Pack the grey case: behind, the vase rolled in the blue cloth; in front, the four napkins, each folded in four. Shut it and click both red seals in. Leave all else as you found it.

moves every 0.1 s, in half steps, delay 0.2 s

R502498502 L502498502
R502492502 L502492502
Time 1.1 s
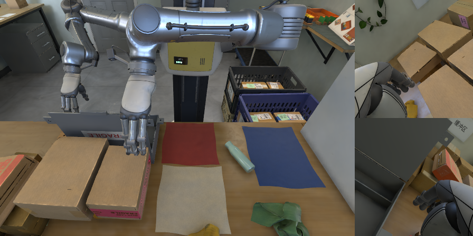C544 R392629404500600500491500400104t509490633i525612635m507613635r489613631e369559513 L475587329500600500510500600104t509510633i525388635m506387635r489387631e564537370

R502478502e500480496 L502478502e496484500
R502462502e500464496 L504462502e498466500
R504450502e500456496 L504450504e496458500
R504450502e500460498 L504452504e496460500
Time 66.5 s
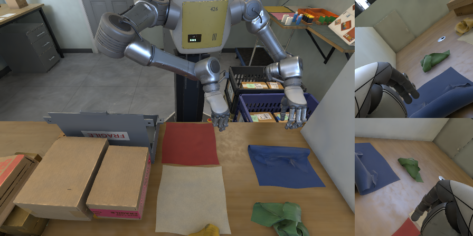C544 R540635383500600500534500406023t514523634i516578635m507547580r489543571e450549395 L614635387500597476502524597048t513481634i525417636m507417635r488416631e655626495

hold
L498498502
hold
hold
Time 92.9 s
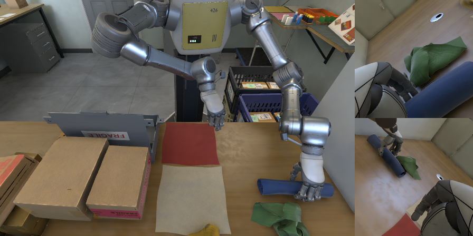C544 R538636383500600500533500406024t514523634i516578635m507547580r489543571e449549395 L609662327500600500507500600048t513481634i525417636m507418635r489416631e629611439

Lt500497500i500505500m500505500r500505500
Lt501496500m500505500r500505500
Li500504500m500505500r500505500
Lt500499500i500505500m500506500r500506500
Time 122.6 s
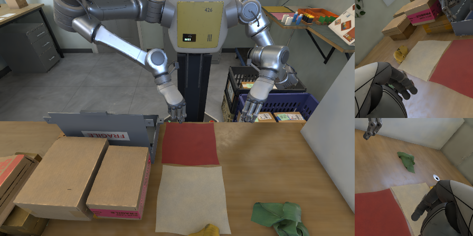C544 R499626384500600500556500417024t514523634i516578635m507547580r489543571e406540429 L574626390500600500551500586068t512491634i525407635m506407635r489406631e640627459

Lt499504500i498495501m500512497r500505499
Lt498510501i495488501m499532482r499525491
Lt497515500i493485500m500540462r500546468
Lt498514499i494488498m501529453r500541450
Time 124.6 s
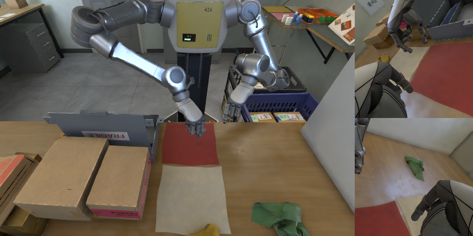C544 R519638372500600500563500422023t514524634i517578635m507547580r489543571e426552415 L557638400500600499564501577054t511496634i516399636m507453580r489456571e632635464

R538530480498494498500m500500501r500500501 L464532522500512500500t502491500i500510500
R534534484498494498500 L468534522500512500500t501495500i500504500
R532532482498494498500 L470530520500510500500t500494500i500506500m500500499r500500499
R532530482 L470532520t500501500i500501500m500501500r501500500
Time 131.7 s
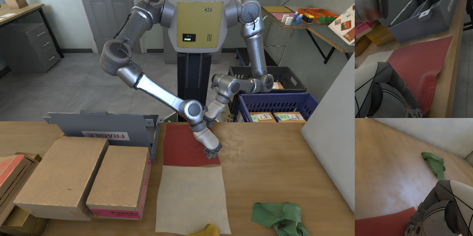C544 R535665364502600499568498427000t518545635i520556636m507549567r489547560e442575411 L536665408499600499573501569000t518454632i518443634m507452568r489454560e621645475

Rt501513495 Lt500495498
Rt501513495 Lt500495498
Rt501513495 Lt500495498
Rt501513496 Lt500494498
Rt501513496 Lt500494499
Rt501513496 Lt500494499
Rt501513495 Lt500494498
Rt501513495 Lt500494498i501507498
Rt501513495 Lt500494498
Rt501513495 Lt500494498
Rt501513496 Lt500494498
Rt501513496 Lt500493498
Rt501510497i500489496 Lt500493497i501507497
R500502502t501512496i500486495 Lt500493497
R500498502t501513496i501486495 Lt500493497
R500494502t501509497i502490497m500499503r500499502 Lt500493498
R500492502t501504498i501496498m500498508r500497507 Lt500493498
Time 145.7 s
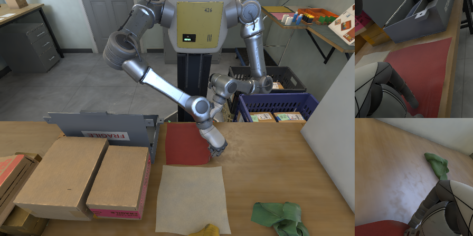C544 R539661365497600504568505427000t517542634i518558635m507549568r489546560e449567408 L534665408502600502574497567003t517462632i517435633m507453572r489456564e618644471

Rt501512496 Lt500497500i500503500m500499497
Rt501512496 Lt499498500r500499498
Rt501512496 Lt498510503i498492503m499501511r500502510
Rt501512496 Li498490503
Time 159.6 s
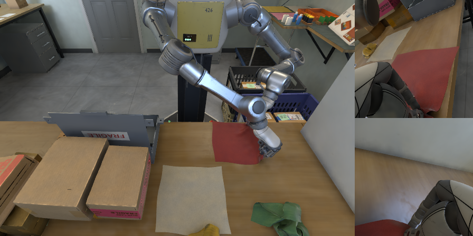C544 R591660363501600500569499427000t517542634i518558635m507549568r489546560e497575412 L590660408500600499574500567000t518456633i518441634m507452568r489454560e661619494

R478474504500500492500t501512496 L486478502500500492500t500492498
R474474502500500492500t501512496 L480476502500500492500t500492497
R470474502500500490500t501512496 L478476502500500490500t500492497
R468478504500500490500t501512496 L476480504498500490500t500492497
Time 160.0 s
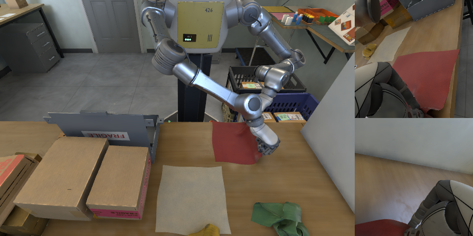C544 R588655363505600499568496427000t517542634i518558635m507549568r489546560e489573409 L587656408505600499574497568000t518456633i518441634m507452568r489454560e660619490

R466482504498500488500t501512496 L474484504498500488500t500492497
R466486504498500486500t501512496 L472486502498500486500t500492497
R462488504500500486500t501512496 L468488502500500486500t500492497
R460490504500500484500t501512496e442520500 L466490504500500484500t500492497
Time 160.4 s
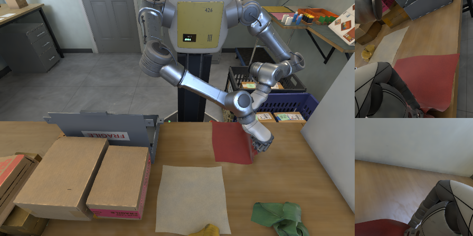C544 R582651364514599498568489427000t517542634i518558635m507549568r489546560e476576408 L583652409514599498573491568000t518456633i518441634m507452568r489454560e657621483

R460492504500500484500t501512496e440524504 L464490504498500484500t500492497
R458494504500498484500t501512496 L462492504498500484500t500492497
R458496504498498484500t501512496 L462496504500500484500t500492497
R460498504498500484500t501512496 L464498504500500484500t500492497
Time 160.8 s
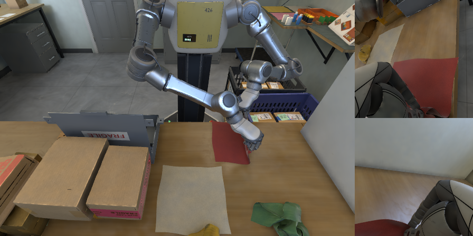C544 R574650364525597497566481427000t517542634i518558635m507549568r489546560e462581409 L576651409525597497572484568000t518456633i518441634m507452568r489454560e650625474

R462502504500500484500t501512496 L464500504498500486500t500492497
R462506504500500486500t501512496 L464504506498500486500t500492497
R462512504500500486500t501512496 L464508506500502486500t500492497
R462514504498500484500t501512496 L464512504500502486500t500492497
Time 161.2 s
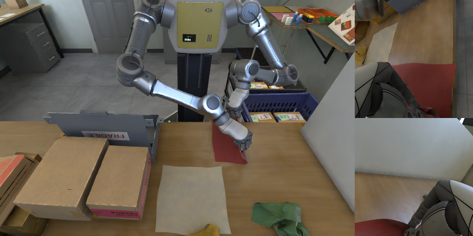C544 R566650365536593496564473428000t517542634i518558635m507549568r489546560e450590413 L569651410536593496569477568000t518456633i518441634m507452568r489454560e641629465

R462518504498500484500t501512496 L464514504498500486500t500492497
R462518504500500486500t501512496 L466514506498500484500t500492497
R466518506500500486500t501512496 L468514504498500486500t500492497
R468520504498500486500t501512496 L470518504500500488500t500492497
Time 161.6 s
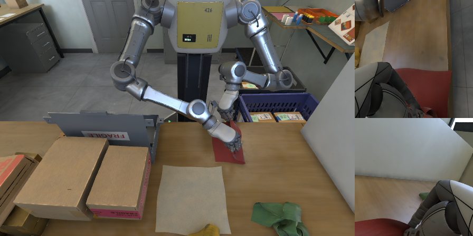C544 R558653365546589496560466428000t517542634i518558635m507549568r489546560e441601421 L562654411546589495567470568000t518456633i518441634m507452568r489454560e632632458

R470522504498500488500t501512496 L470518504500500490500t500492497
R470522504500500490500t501512496 L472518504498500490500t500492497
R472522504500500490500t501512496 L474520504498500490500t500492497
R476520504498500490500t501512496 L478520504500500492500t500492498
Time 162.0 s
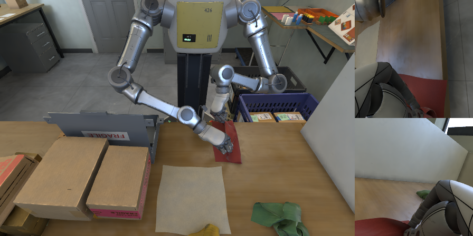C544 R552658366553584495557460428000t517542634i518558635m507549568r489546560e435610429 L556658411553585494564465568000t518456633i518441634m507452568r489454560e624634454

R480518504498500492500t501512496 L482518504500500494500t500492498
R486514502t501512496 L488514502498500496500t500492497
R492508502500500496500t501512496 L492508502t500492497
Rt501512496 L496504502500500498500t500493497
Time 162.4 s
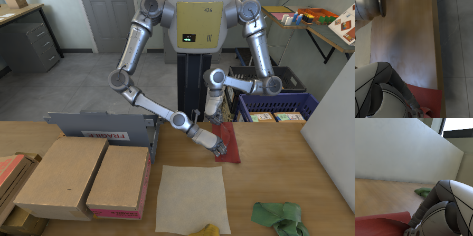C544 R548661366558581494555456429000t517542634i518558635m507549568r489546560e433616434 L552662412558582494562462569000t518455633i518441634m507452568r489454560e619635453

Rt501512496 Lt500492497
Rt501512496 Lt500492497
Rt501512496 Lt500492497
Rt501512496 Lt500492497
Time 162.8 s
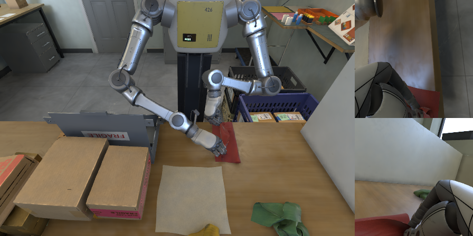C544 R548661366559580494554455429000t517542634i518558635m507549568r489546560e434617435 L552663412558581494561461569000t518456633i518441634m507452568r489454560e618635453

Rt501512496 Lt500492497
Rt501512496 L498498498t500492497
Rt501512496 Lt500492497
Rt501512496 Lt500492497
Rt501512496 Lt500492497
Rt501512496 Lt500492497
Rt501512496 Lt500492497
R496512506504500510500t501512496 Lt500492497
R498510506504500518500t501512496 Lt500492497
R500496500502502522500t501512496 L498496500t500492497
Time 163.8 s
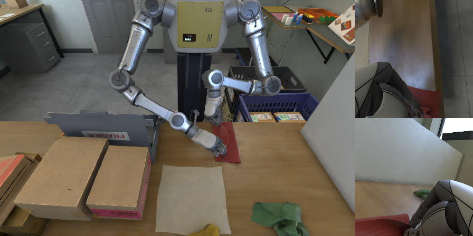C544 R548661366558581494555455429000t517542634i518558635m507549568r489546560e434616433 L552663412558581494561461569000t518456633i518441634m507452568r489454560e618636453

R504490504502500524500t501512496 Lt500492497
R504492504502500524500t501512496e514426450 Lt500492497
R504494502502500524500t501512496 Lt500492497
R504496500502500524500t501512496 Lt500492497
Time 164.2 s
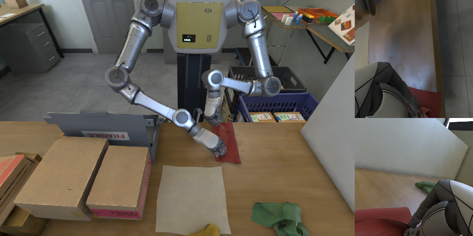C544 R548662366545589496561467428000t517542634i518558635m507549568r489546560e434603424 L552663411558581494561461569000t518456633i518441634m507452568r489454560e618636453

R504496502502500524500t501512496 Lt500492497
R502496502500500516500t501512496 Lt500492497
Rt501512496 Lt500492498
R500498504500498502500t501512496 Lt500492498
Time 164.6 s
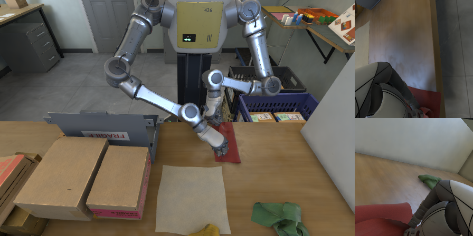C544 R548662366529596497565478427000t517542634i518558635m507549568r489546560e439591417 L552663411558581494561461569000t518456633i518441634m507452568r489454560e618635453

Rt501512496 Lt500492497
R500500502t501512496 Lt500492497
Rt501512496 Lt500492497
Rt501512496 Lt500492497
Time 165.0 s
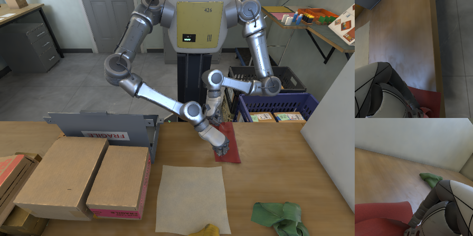C544 R548662366527596497566479428000t517542634i518558635m507549568r489546560e439590416 L552663411558581494561461569000t518455633i518441634m507452568r489454560e618635453

Rt501512496 Lt500492497
Rt501512496 Lt500492497
Rt501511497i502491497 Lt500493498i501507498
Rt501506498i501495498m500500502r500499504 Lt500494498
Rt500500499i500501500m500499508r500497507 L500498502t500495498i501506498
Rt499495500i499506500r500498507 L500496502t500499499i500502499m500501504r500501504
Rt499494500r500499506 Lt499504500i499497500m500501505r500502508
Rm500500502r500500505 Lt499506501i499495501m499501510r500501508
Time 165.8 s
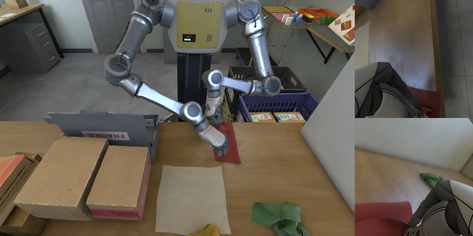C544 R548662366527596497566479428000t517542634i518559635m507548573r489544566e439590416 L552662411558581494561461569000t517456633i518441634m507452568r489454560e618635453

Ri499503500m500500502 Lt499507501i499494501r500501506
R500496502t499497500i499503500m500500502 Lt499506501i499495501r500501504
Rm500500502 L498498502m500500503
Rm500500502 Lm500500502
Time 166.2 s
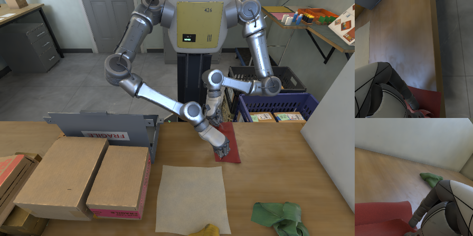C544 R548662366527596497566479428004t516536634i517565635m507548577r489544571e439590416 L552662411558581494561461569002t516463634i517435635m507453578r489456570e618635453

Rt500497500i500503500 Lt500502500i500498500
Ri500504500m500499501 L500496500t500503500i500497500
hold
L500498502
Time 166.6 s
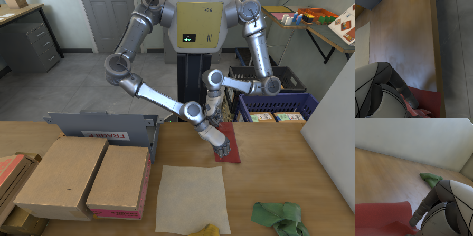C544 R548662366527596497566479428010t516532634i517568635m507548580r489544572e439590416 L552662411558581494561461569008t516467634i517432636m507453580r489457571e618635452

Lt500501500
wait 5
L502498502
L502498504
hold
hold
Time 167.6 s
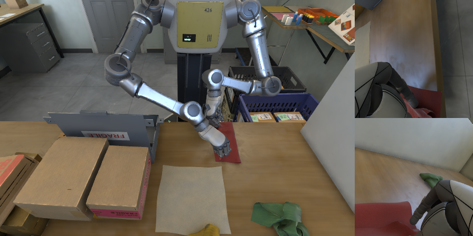C544 R548662366527596497566479428011t515532634i517570635m507547580r489544572e439590416 L552662412558581494561461569010t515468634i517431636m507453580r489457571e618635453

R502494502500500502500 L500494502500500504500
R502486502500500504500 L500486502500500508500
R502478502500500506500 L502480500500500512500
R500472500502500510500 L504476502502500516500
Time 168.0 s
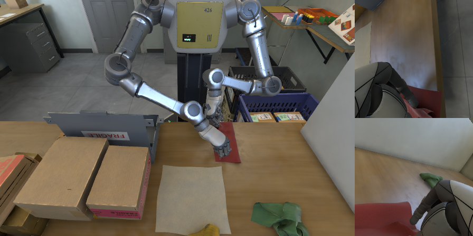C544 R548661366526596497566480428011t515532634i517570635m507547580r489544572e440588415 L552661412556583494562463569010t515468634i517431636m507453580r489457571e619635453

R502470500502500512500 L504472502502500520500
R502474502500502512500t500501500 L504472502502500524500t500498500i500501500
R504480502502510512500t500502500 L506478500500494526500
R508484502502516512500t500506499i500496499m500500499r500500498e534466484 L512484500500490526500i500502500
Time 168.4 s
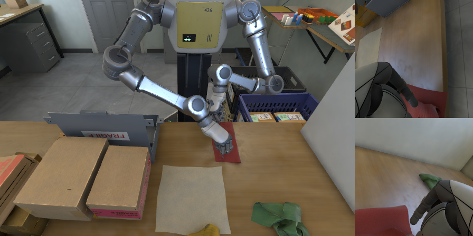C544 R548655366519598498567486427011t515532634i517570635m507547580r489544572e442579412 L552656412543590495567471568010t515468634i517431636m507453580r489457571e623635456

R514486500502520512500t500502500i499498500m499500500r500499500 L516486500500488528500t500497499i500504499
R518490498502522512500t501502501i500497501r500500501 L522488500498486528500t501492498i501508498m500500497r500500497
R526490498504520512500t500501501i500498501m500500501r500500501 L528490502498486528500t500498500i500502500m500499500r501500500
R528492496502520512500t500502500i500498500 L532492502500486528500t500499500i500501500m500499500
